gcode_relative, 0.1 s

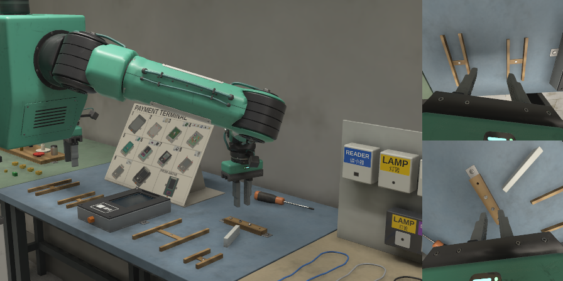R 537 -311 80, 1 0 -100, -95 31 -1, 22. L 365 287 121, 0 1 -100, -26 -97 -1, 60. Base. Camera -654 -1344 638, 70 68 -23, 70 -72 0

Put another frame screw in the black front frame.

T1 G91 G1 X1.0 Y-7.1 Z-7.8 A-0.2 B0.0 C0.6 S21.8
